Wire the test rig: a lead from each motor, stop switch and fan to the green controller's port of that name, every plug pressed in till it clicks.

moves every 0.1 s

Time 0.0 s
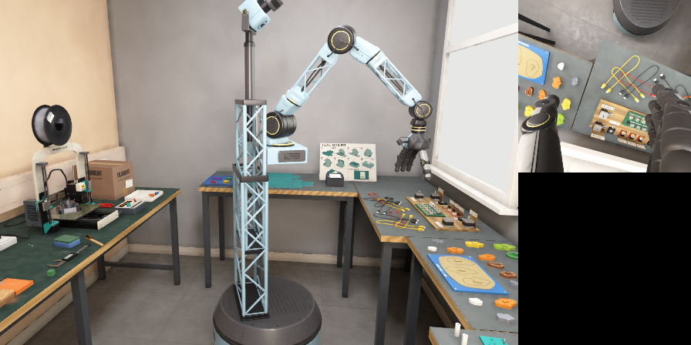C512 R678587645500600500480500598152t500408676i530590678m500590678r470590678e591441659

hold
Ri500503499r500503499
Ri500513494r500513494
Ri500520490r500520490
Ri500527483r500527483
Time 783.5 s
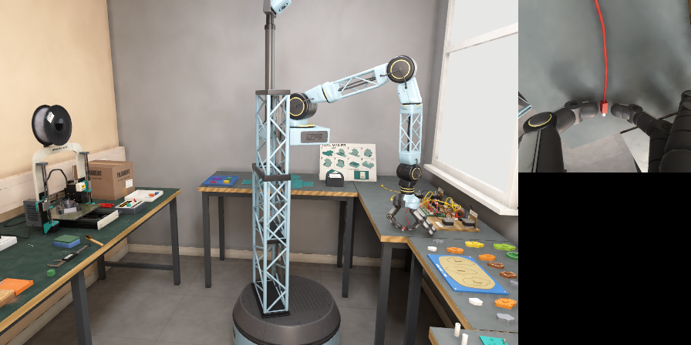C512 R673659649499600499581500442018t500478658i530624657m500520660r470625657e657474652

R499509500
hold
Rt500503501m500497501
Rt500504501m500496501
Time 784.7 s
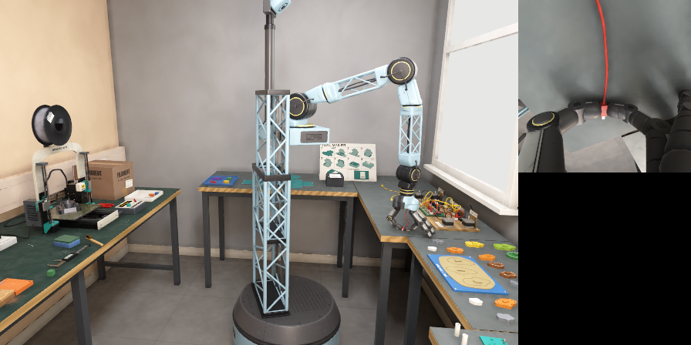C512 R672660649500600499581500442005t500483656i530621660m500512658r470620661e658476653

Rt500506498i500492506m500490496r500492506
Ri500492506r500492506
Rt500507497i500492506r500492506
Ri500492506m500490496r500492506
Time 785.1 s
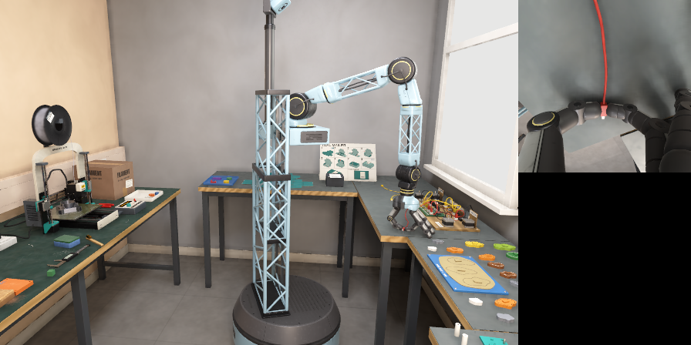C512 R673660648501600498581498442005t500484657i530618663m500512659r470617664e659475655

R499501501
R498499501
R498496502t500507497i500492506m500490495r500492505
R498491502i500492505r500492505
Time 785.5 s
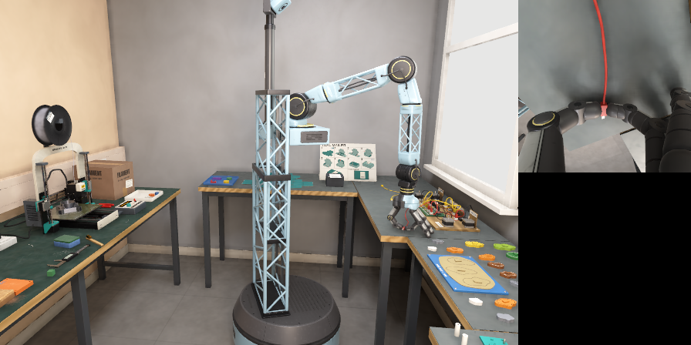C512 R673658649500600498581498442005t500484657i530612667m500512659r470611668e659474656

R498491501i500492505r500492505
R499495500i500492505r500492505
Ri500492505r500492505
hold
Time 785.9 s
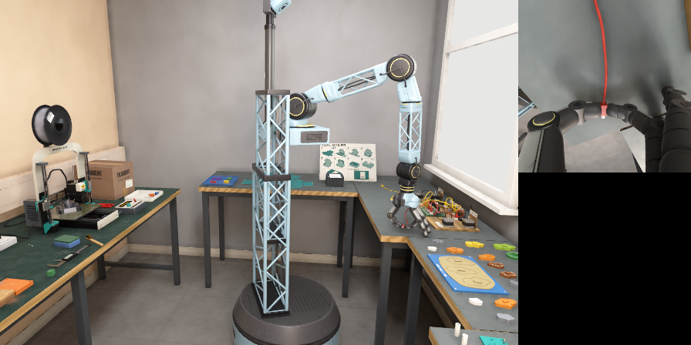C512 R673656649500600498581500442004t500484657i530602673m500512659r470601674e657472653

hold
R489494502501501500500
R477489505501503499500
R468485508501510495500
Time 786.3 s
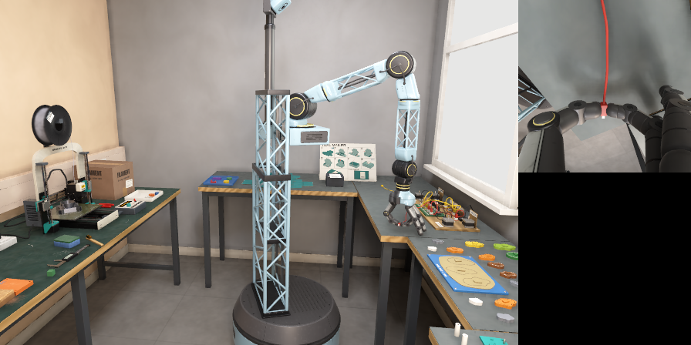C512 R666653650501600500579499438004t500484657i530600674m500512659r470600675e656469655

R465485512502518492500
R464486513501522496500e509489531
R464489514501523502500
R470493515500519506500
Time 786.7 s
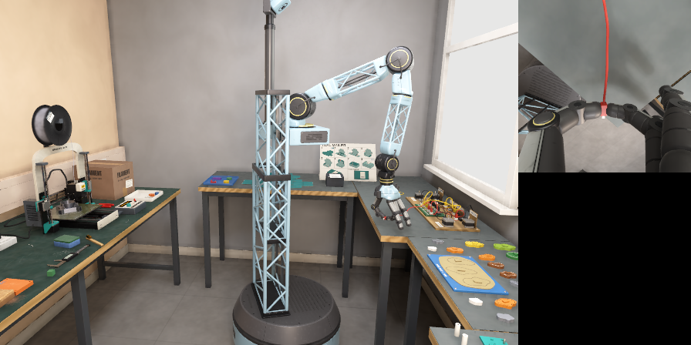C512 R651648656505600500555497417004t500484657i530600675m500512659r470599675e660464668

R477495514500513507500
R487498509500506505500
hold
hold
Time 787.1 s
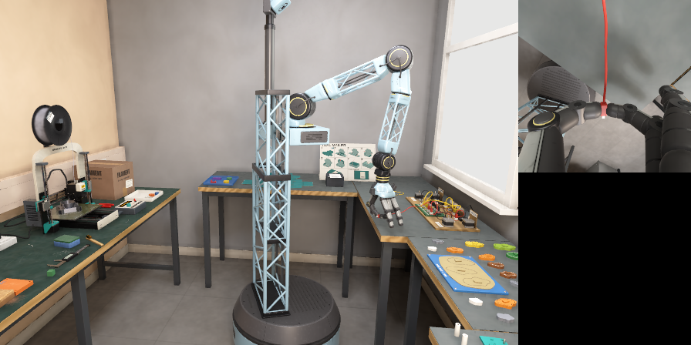C512 R646647659499600499548500412004t500484657i530600675m500512659r470599675e660463670

R500500500500500501500
hold
hold
hold
R498500499
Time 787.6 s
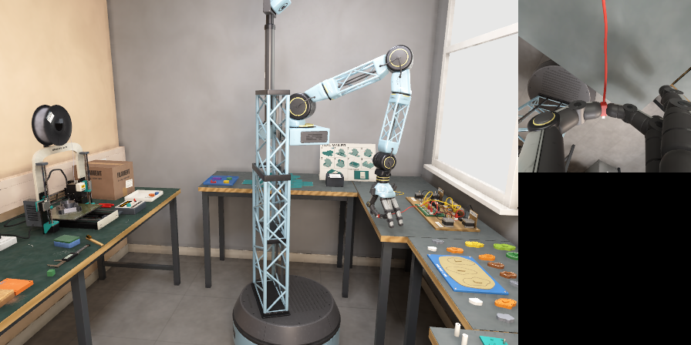C512 R646647659498600499548500412004t500484657i530600675m500512659r470599675e660463670

R496500498
R495500497
R495500497
R494500497
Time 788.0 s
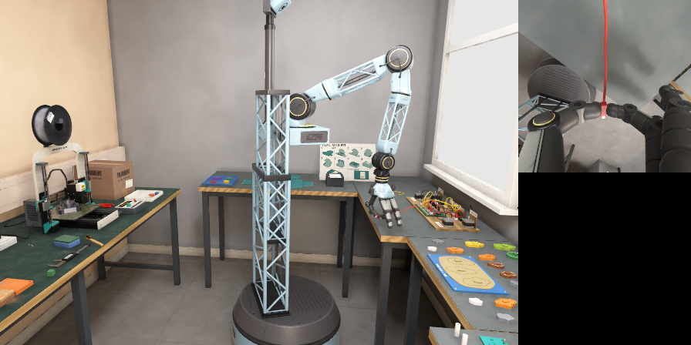C512 R644647657498600499548500412004t500484657i530600675m500512659r470599675e660463669

R494500497
R495500497
R496500497
R496500498
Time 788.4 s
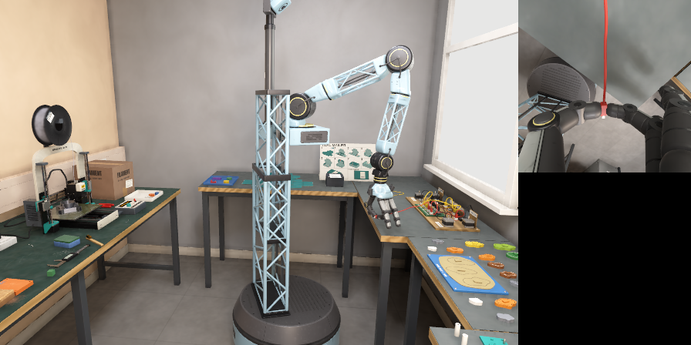C512 R642647656498600499548500412004t500484657i530600675m500512659r470599675e659463668

R496500499
R497500499
R498500499
R498500499
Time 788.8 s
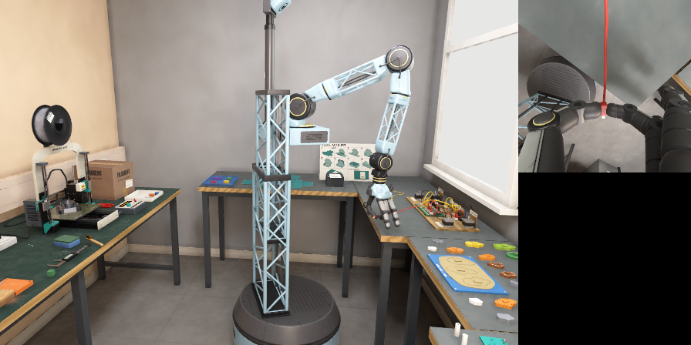C512 R641647656498600499548500412004t500484657i530600675m500512659r470599675e659463667

hold
hold
hold
R512504507499500499500
R523509514499500498500
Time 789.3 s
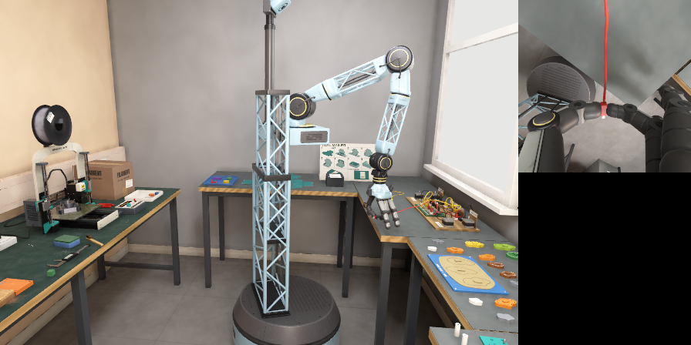C512 R642648656499600499548500412004t500484657i530600675m500512659r470599675e660464669

R529512519498501498500
R528514517497501497500
R519521512e519524531
R510525506t500506497m500493497e516528518
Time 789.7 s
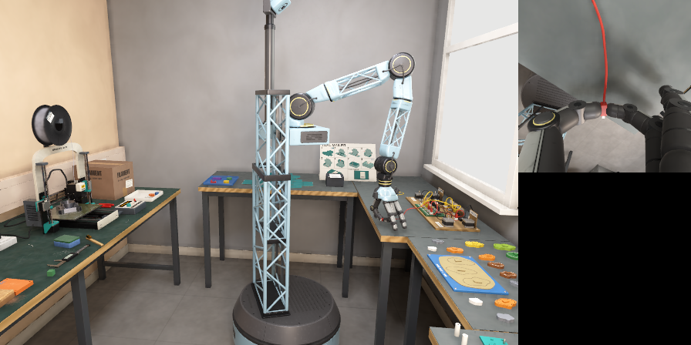C512 R653654663502600496547496412004t500484657i530600675m500512659r470599675e667471681

R503518501499501499500t500502499m500497499e509520508
Rt500499500m500499500e503507503
Rm500500499
Rt500499500m500501500
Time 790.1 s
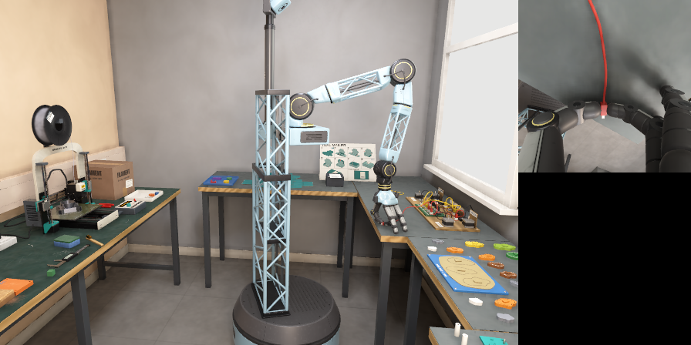C512 R654659664503600493546493412007t500482658i530601674m500513660r470601674e670476686

R500502500
Rt500497500m500503500
Rt500492500i500506497m500508499r500505497
Rt500489500i500511493m500512500r500512492
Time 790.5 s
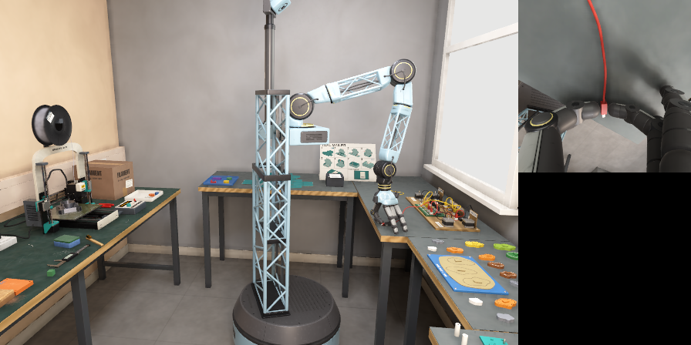C512 R654659664504600493546492412014t500479658i530602673m500517659r470602674e670476687

Rt500488501i500521484m500512500r500515490
Rt500491501i500517487m500509501r500519485
Ri500512490r500514489
Rt500495501
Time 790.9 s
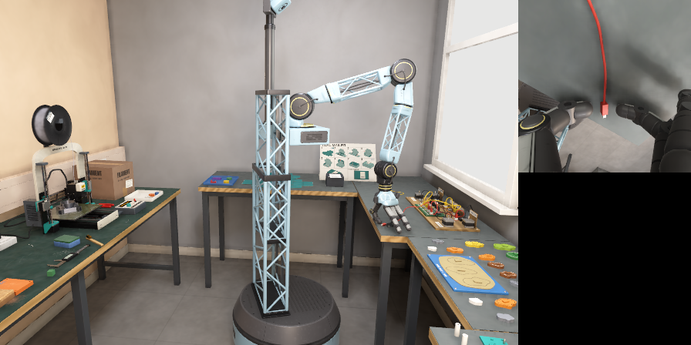C512 R654659664503600495546494412036t500469658i530622659m500529660r470622659e670476684

Rr500503498
Rm500501500
Ri500501499
hold
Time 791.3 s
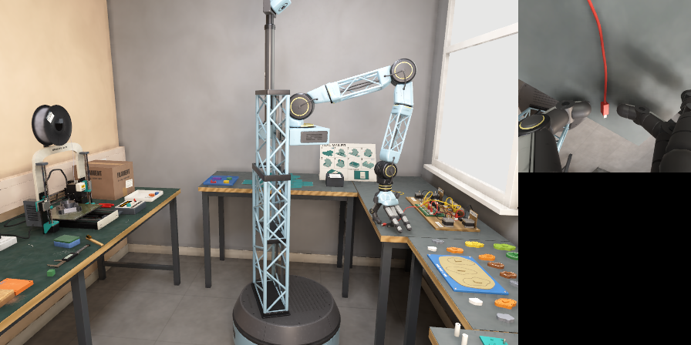C512 R654659664503600495546495411040t500467658i530624657m500530660r470625657e669476683

hold
hold
Rt500499500
Rt500500501
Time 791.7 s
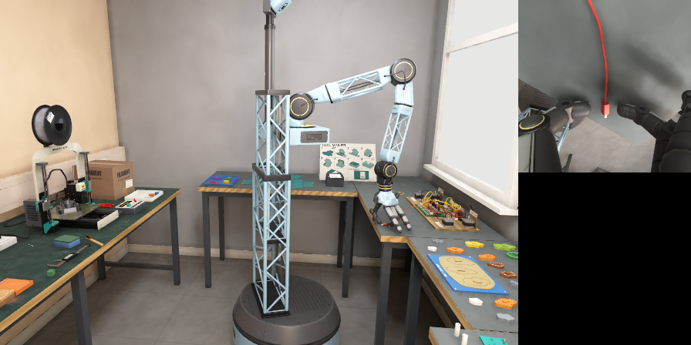C512 R654659664503600495546495412040t500466658i530624657m500530660r470625657e669476683

Rt500501500
R500499500
R500496500
R500490500
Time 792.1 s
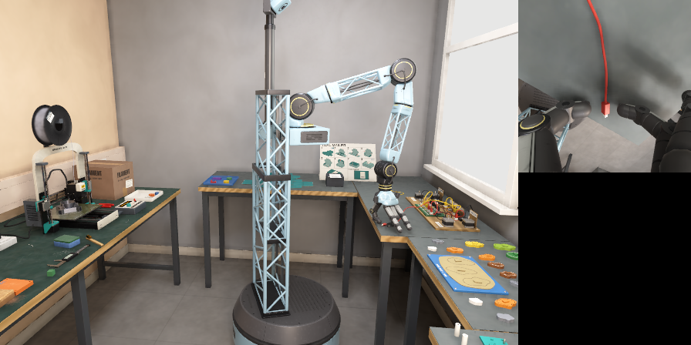C512 R654658664503600495546495412040t500467658i530624657m500530660r470625657e669475683

R500482500t500501500
R500477500
R500477500
R499480500e490479498
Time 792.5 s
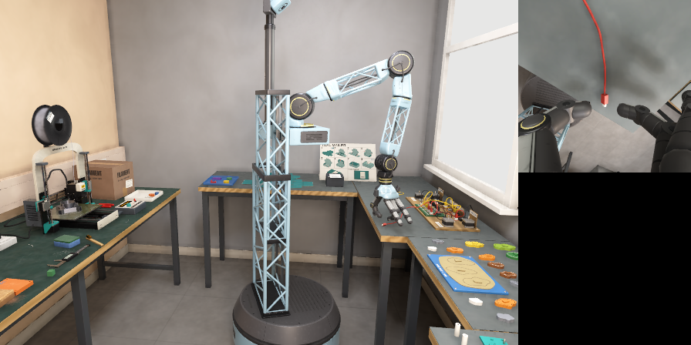C512 R654650664503600495546494412039t500467658i530624657m500530660r470625657e665466682

R500488500e494487498
Re498496498
hold
hold
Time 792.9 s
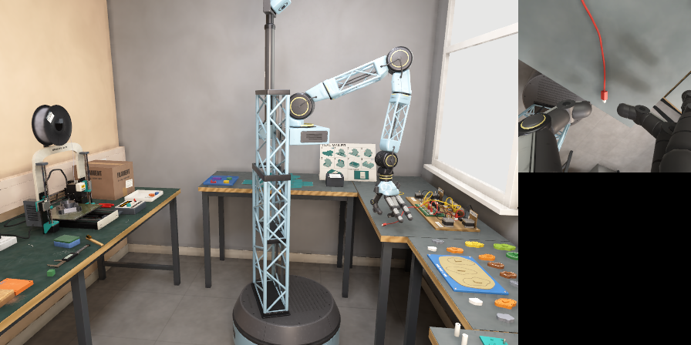C512 R654647664503600495546494412039t500468658i530625657m500530660r470625657e664463682

hold
hold
hold
hold
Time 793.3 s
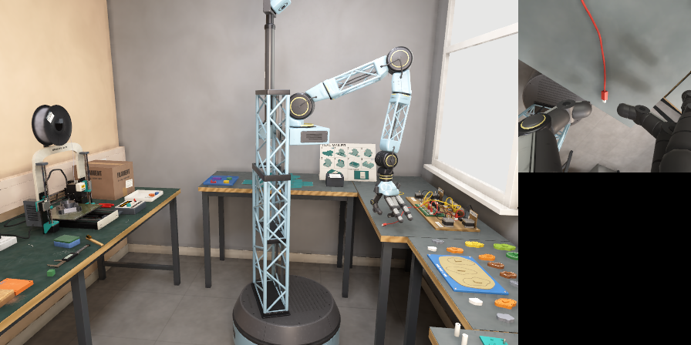C512 R654647664503600495546494412039t500468658i530624657m500530660r470625657e664463682

hold
hold
hold
hold
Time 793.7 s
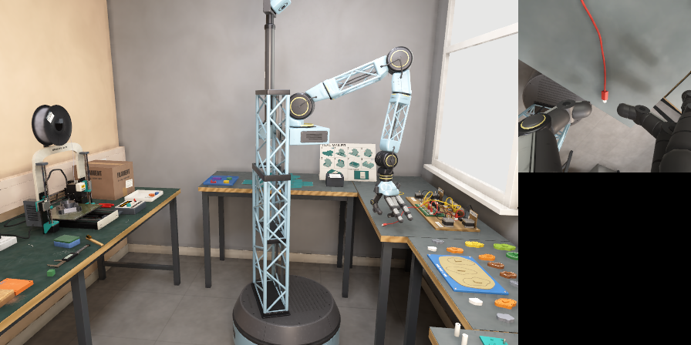C512 R654647664503600495546494412039t500468658i530624657m500530660r470625657e664463682

hold
hold
hold
hold
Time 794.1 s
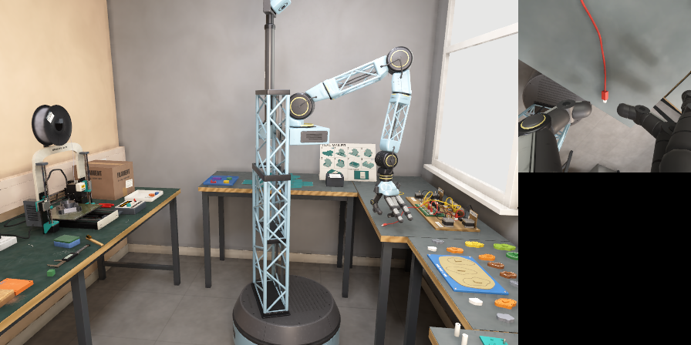C512 R654647664503600495546494412039t500468658i530625657m500530660r470625657e664463682

hold
hold
hold
hold
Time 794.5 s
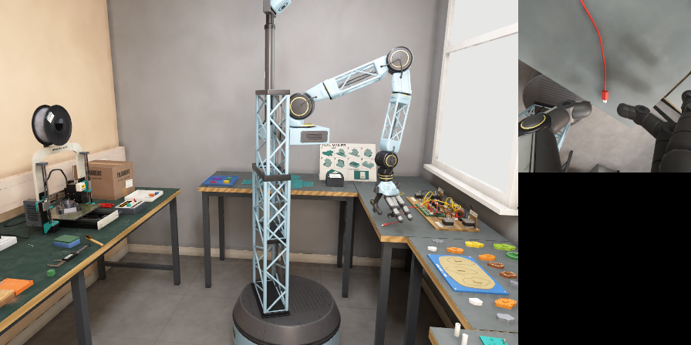C512 R654647664503600495546494412039t500468658i530625657m500530660r470625657e664463682

hold
hold
hold
hold
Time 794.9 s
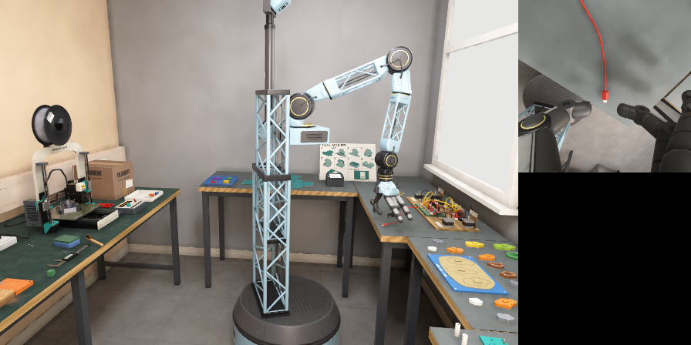C512 R654647664503600495546494412039t500468658i530625657m500530660r470625657e664463682

hold
hold
hold
R500502499501499500500
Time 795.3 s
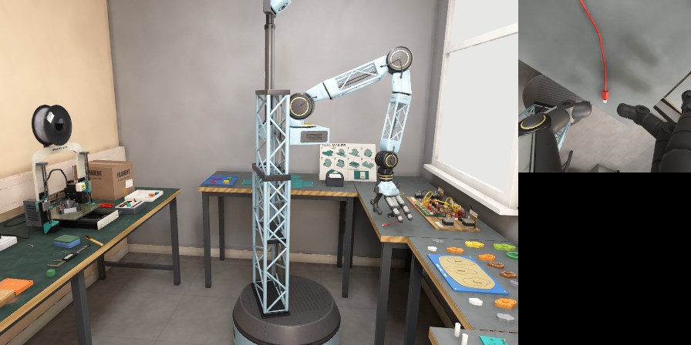C512 R654647664503600495546494412039t500468658i530625657m500530660r470625657e664463682

R500516498503498501500t500504500m500496500
R501530496504498503500t500505500m500495500
R502532496503498502500t500505500m500495500e505530478
R501525498t500504500m500495500e506525490
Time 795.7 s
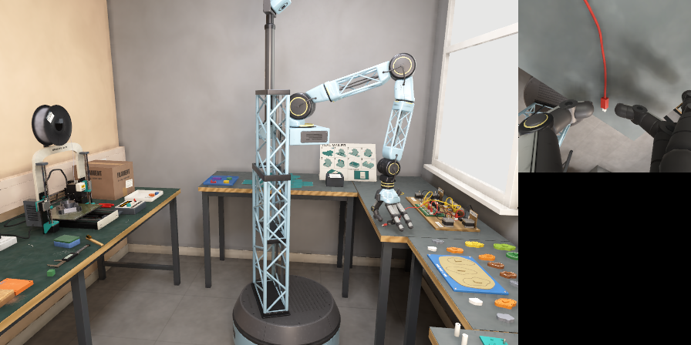C512 R654657662500600500549500413031t500471658i530625657m500526660r470625657e665472673

R500513500501500500500m500495500e504514497
R500504500t500503499e502505501
R500502499t500502500e502503503
Rt500503500m500498500e501502501
